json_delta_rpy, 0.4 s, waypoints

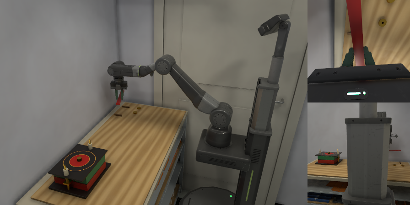R 761 -116 162, 1 0 -100, -96 -29 -1, 25. Base. Camera 27 1340 896, 28 -86 -43, -95 -32 0

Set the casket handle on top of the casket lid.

{"arm": {"position": {"x": -28.7, "y": 56.9, "z": 125.2}, "rotation": {"roll": -0.1, "pitch": 0.3, "yaw": 20.6}, "grip": 0.00}, "base": {"forward": 0.0, "left": 0.2, "turn_left": 0.0}}
